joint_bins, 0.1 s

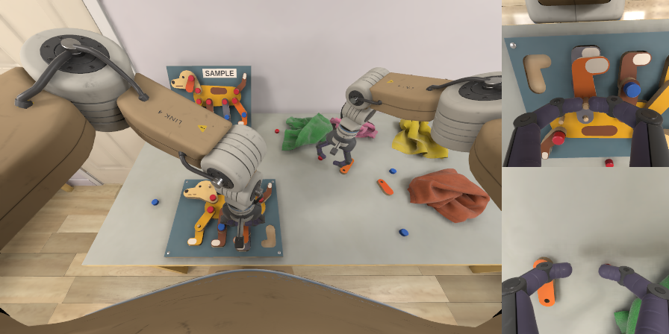R joints 93 18 -119 48 -68 19 74, 510 -308 34, 0 0 -100, 64 77 0, 30, tips 0 -24 130, 0 23 131. L joints 101 -11 -109 109 -67 2 119, 252 20 62, 0 0 -100, -1 100 0, 3, tips 0 11 129, 0 -9 130. Torso joints 473. Base. Head 0 53. Camera 98 -1 553, 59 0 -81, 0 -100 0

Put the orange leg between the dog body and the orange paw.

128 128 128 128 128 128 128 62 128 128 128 128 128 128 128 127 128 127 128 128 128 0 128 128 128 128 128 128 128 128 126 128 128 128
